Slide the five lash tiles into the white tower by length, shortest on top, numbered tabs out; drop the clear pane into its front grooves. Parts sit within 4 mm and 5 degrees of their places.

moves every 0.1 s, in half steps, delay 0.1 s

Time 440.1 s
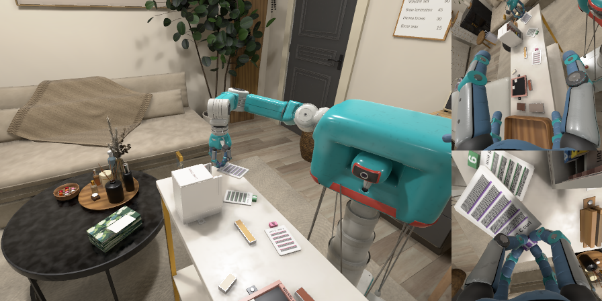C528 R497626455504600496420505560009t500493621i515500622m500516622r484500622e514585526 L608561344433561542556504583126t500573623i573500623m500427623r427500623e686587312

R527502506495576496500
R527502508495574496500
R528500511494574498500
R529498509492576498500
R531496501490574499500
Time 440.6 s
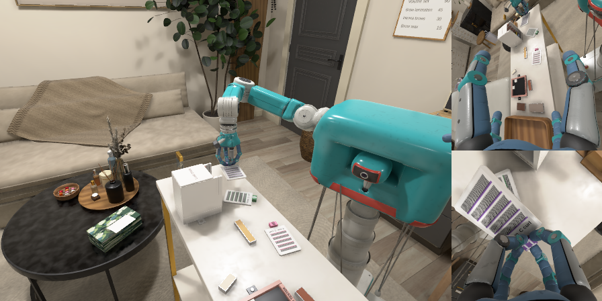C528 R505626457501599489486511598009t500493621i515500622m500516622r484500622e522571535 L608561344433561542556504583126t500573623i573500623m500427623r427500623e686587312

R534494492492574500500
R536494478493574502500
R536496465493574502500
R533500454493576502500
R531502447495574503500
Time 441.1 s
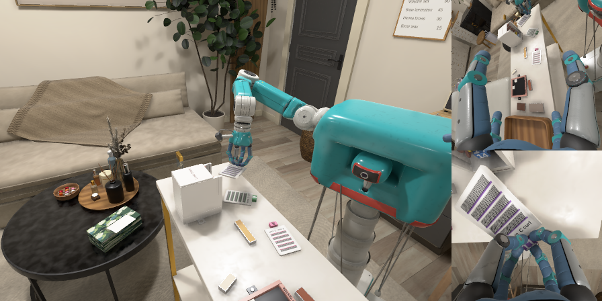C528 R515624452491598484552518584009t500493621i515500622m500516622r484500622e517579531 L608561344433561542556504583126t500573623i573500623m500427623r427500623e686587312

R527502448497564503500
R520504456497554501500
R511504472497538501500
R503504484499524502500
R502502492500512500500
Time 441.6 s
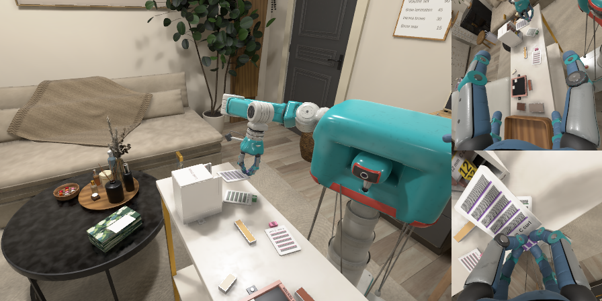C528 R520625441483598488584521551009t500493621i515500622m500516622r484500622e508589514 L608561344433561542556504583126t500573623i573500623m500427623r427500623e686587312

R501502498
hold
hold
hold
hold
R500502500504500495500e499490497
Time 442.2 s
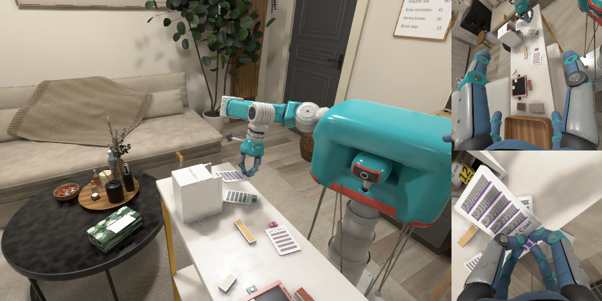C528 R520625440483598489586520546009t500493621i515500622m500516622r484500622e507590512 L608561344433561542556504583126t500573623i573500623m500427623r427500623e686587312

R497502497509498486500e497488491
R490502491512498476500e495488484
R484502485515500473500e491488474
R476500484509500484500e493488475
R471500485e497490484
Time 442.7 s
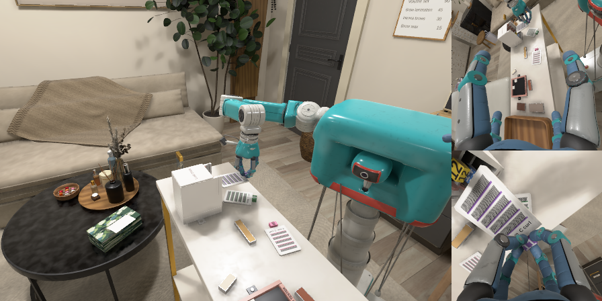C528 R518625438498600498588503548009t500493621i515500622m500516622r484500622e506588508 L608561344433561542556504583126t500573623i573500623m500427623r427500623e686587312

R473500487
R471500485
R467502484500500500500t500522482i466500473m501465472
R464502482
R464502481e496496480
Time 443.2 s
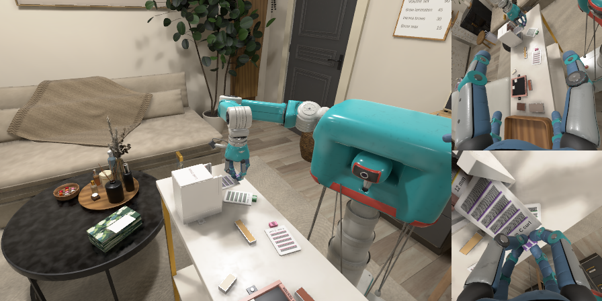C528 R508625433500600499588500548009t500493621i515500622m500516622r484500622e505588503 L608561344433561542556504583126t500573623i573500623m500427623r427500623e686587312

R464500481e497486484
R473500485e498486487
R483500493
hold
R500502500
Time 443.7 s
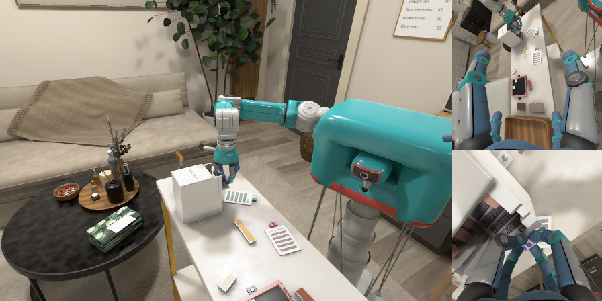C528 R501625429500600499588500548009t500493621i515500622m500516622r484500622e504586500 L608561344433561542556504583126t500573623i573500623m500427623r427500623e686587312

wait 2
Rt500517488i473500482m501472481r527500482
R500500500t500506496i490500495m500489495r510500495
R498500499t500499500i501500500m500501500r499500500
R498502499t500498500i502500500m500502500r498500500
R498502499t500497500i503500500m500503500r497500500
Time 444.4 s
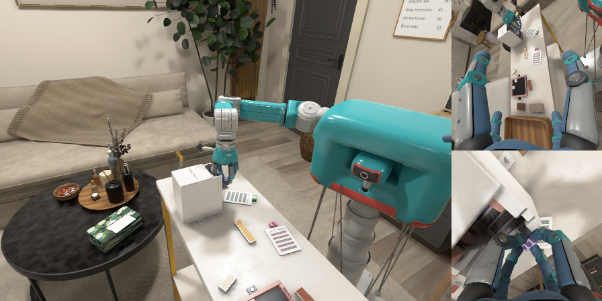C528 R500625428500600499588500548014t500491622i517500622m500518622r482500622e504587500 L608561344433561542556504583126t500573623i573500623m500427623r427500623e686587312

Rt500497500i503500500m500503500r497500500
R501496503499500502500t500487500i508500500m500509500r492500500
R507492504496502505500t500488501i506500501m500507501r494500501
R518488510491502516500t500490501i504500501m500503501r497500501
R526488517485502529500
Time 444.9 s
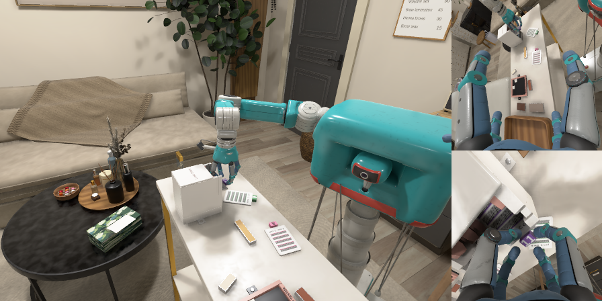C528 R501623429494600496588507547034t500478623i524500623m500525623r475500623e504585502 L607561344433561542556504583126t500573623i573500623m500427623r427500623e686587312

R535498521478502543500
R539512523474502549500
R531516516480500538500
R518514510489500522500
R511514505493500517500
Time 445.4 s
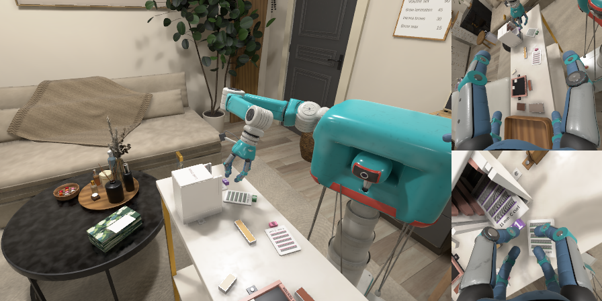C528 R509625433461590479579544542034t500477623i524500623m500524623r476500623e508583513 L608561344433561542556504583126t500573623i573500623m500427623r427500623e686587312

R511514504493498515500e500512506
R516514501493494515500
R511514505494500513500e495626484
R496518505496504507500e498636485
R482526505e506584495
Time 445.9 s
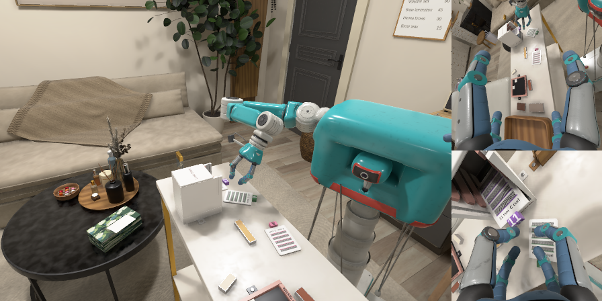C528 R511627433452583473573555541034t500477623i524500623m500524623r476500623e507592512 L608561344433561542556504583126t500573623i573500623m500427623r427500623e686587312

R469516491
R462504480
R457502476
R458502479
R469500484
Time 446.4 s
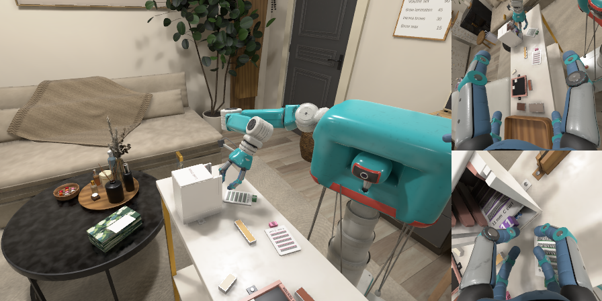C528 R500630428451583474573556539034t500477623i524500623m500524623r476500623e507604510 L608561344433561542556504583126t500573623i573500623m500427623r427500623e686587312

R478500489
R485502493
R491502495
hold
R500500500
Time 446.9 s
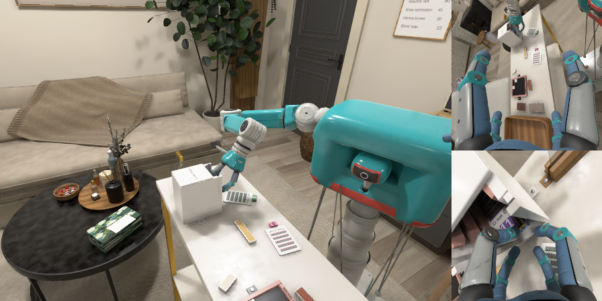C528 R496629426451583473573556539033t500478623i524500623m500524623r476500623e507604509 L608561344433561542556504583126t500573623i573500623m500427623r427500623e686587312

Rt500498501
hold
R500502500
R498502499t500497501
R496502499
hold
Rt500495501
hold
Rt500494502
R502502501t500493502
R509498505
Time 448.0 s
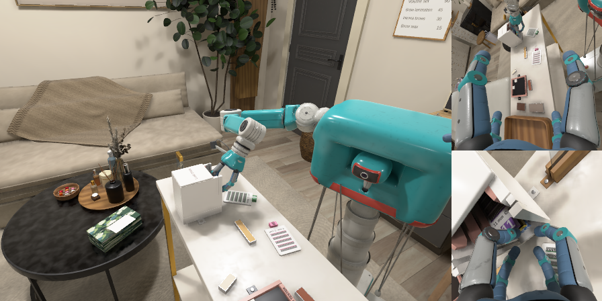C528 R496629426451583473573556539032t500479622i524500623m500524623r476500623e507604509 L608561344433561542556504583126t500573623i573500623m500427623r427500623e686587312

R520492510t500493502
R536486519499496496500
R549482526504488489500t500502500
R556486522515474478500t500504499
R558494514526460470500t500504499
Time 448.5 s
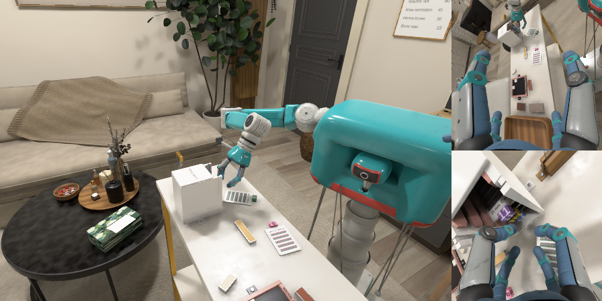C528 R505626430458586472574550545038t500473624i524500623m500524623r476500623e507600511 L608561344433561542556504583126t500573623i573500623m500427623r427500623e686587312

R555508505535450473500e489470480
R552522500539446481500e487464462
R552534495541442490500e485464454
R550544495538442493500e487478448
R544544495528448496500e492486451
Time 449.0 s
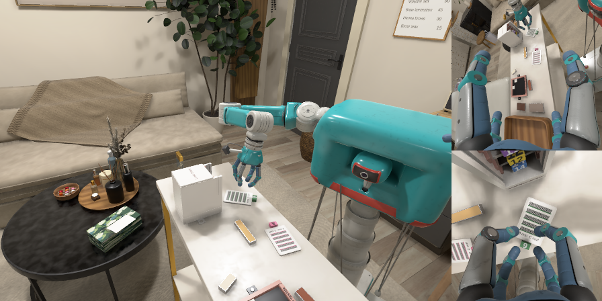C528 R519630431483598489551518584035t500476623i524500623m500524623r476500623e505594504 L608561344433561542556504583126t500573623i573500623m500427623r427500623e686587312

R537540497521456498500e493500460
R524530497513470500500
R513524500506484500500
R506512500503492499500
hold
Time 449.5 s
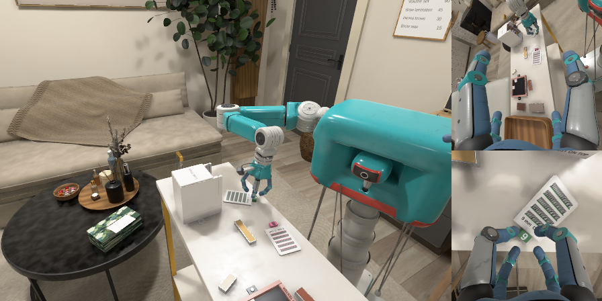C528 R527640431486599502518500598035t500476623i524500623m500524623r476500623e503595494 L608561344433561542556504583126t500573623i573500623m500427623r427500623e686587312

hold
hold
R501508503
R503514503
R504522501
R503526499498500499500
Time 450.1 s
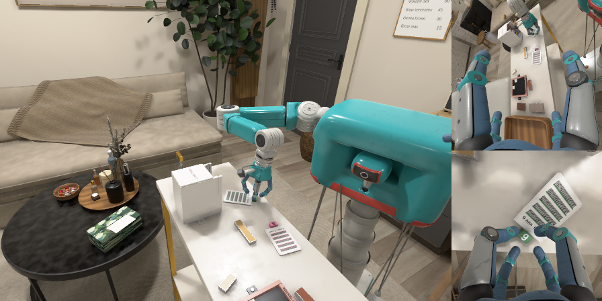C528 R527641431487599502517500598035t500476623i524500623m500524623r476500623e503596495 L608561344433561542556504583126t500573623i573500623m500427623r427500623e686587312

R502522501
R501516503
R502510501
hold
hold
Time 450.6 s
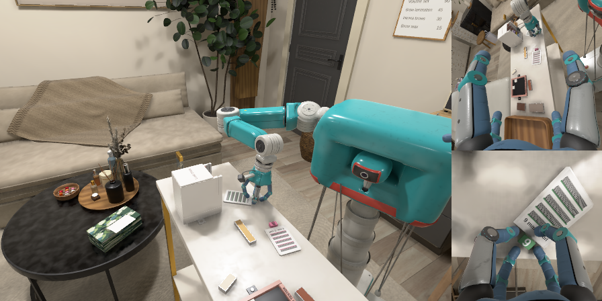C528 R528645431487599501517501598035t500476623i524500623m500524623r477500623e504598495 L608561344433561542556504583126t500573623i573500623m500427623r427500623e686587312

hold
Rt500506500i495500500m500495500r504500500
hold
Ri494500500m500495500r505500500
Rt500506500i494500500m500494500r505500500
Rt500505500i494500500m500494500r505500500
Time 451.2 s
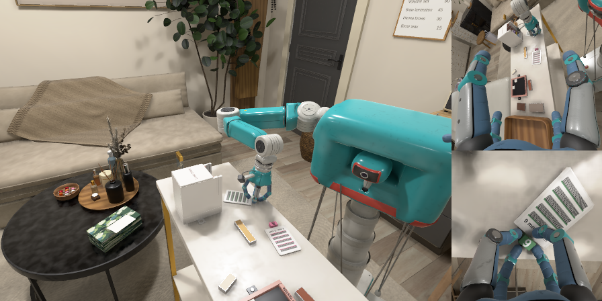C528 R528645431487599501517501598024t500482623i519500624m500519623r481500623e504598495 L608561344433561542556504583126t500573623i573500623m500427623r427500623e686587312

Rt500505500i494500500m500494500r505500500
Rt500500499i494500499m500499499r505500500
Ri494500499r505500500
Ri494500500r505500500
Rt500503499i498500499m500496498r502500499
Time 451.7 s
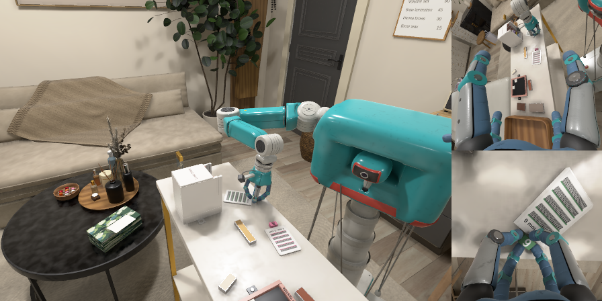C528 R528645430487599501517501598022t500483623i514500624m500518624r486500624e504598495 L608561344433561542556504583126t500573623i573500623m500427623r427500623e686587312

Rt500513494i484500490m500481491r516500490
Rt500523487i470500477m500468479r529500477
Rt500528481i464500468m500462469r536500468
Rt500527481i465500469m500463470r535500470
R501496504499498502500
R502486507499492502500i466500470
